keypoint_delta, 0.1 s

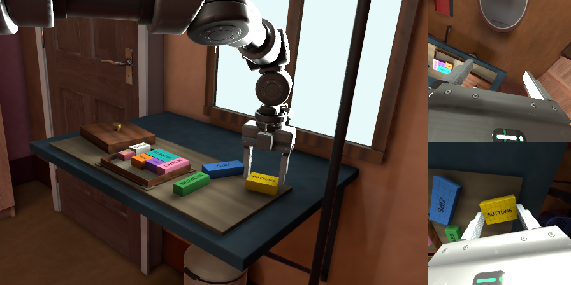R 135 359 783, 0 100 0, 93 0 -37, 71. L -515 69 815, 0 100 0, -91 0 42, 110. Camera 407, 2 34 94, 100 -5 0

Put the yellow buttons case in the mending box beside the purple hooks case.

R488478501505499500495499500 L500500500499500500499500500
